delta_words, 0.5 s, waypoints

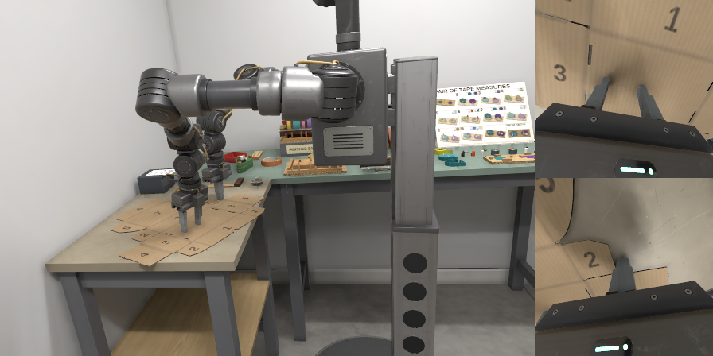R -224 473 1341, 0 100 0, 57 0 82, 0. L -286 469 1094, -15 98 10, 57 0 82, 50. Base. Camera 1365, -3 30 95, 100 10 0

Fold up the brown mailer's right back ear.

R left 7 near 9 tipnear 1 L right 1 down 9 tipaway 0 open 1 B500500500
